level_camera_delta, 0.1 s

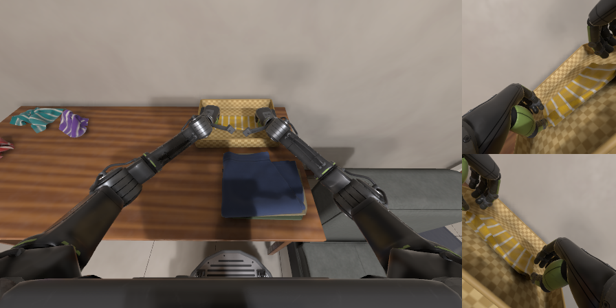R 129 522 585, 1 89 45, -15 -44 88, 17, tips 15 31 124, 21 63 125, 4 62 125, -13 63 122, -27 65 109. L -71 519 596, 1 89 45, -15 45 -88, 17, tips 15 -31 124, 21 -63 125, 4 -63 125, -13 -63 122, -28 -65 109. Base. Head 0 52. Camera 1353, 0 79 61, 100 0 0

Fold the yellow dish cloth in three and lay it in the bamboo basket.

R500494497500500500501t500500500i500501500m500501500r500500500l500500500 L500494497500500500499t500501500i500500500m500500500r500500500l500500500 B500500500 E501500
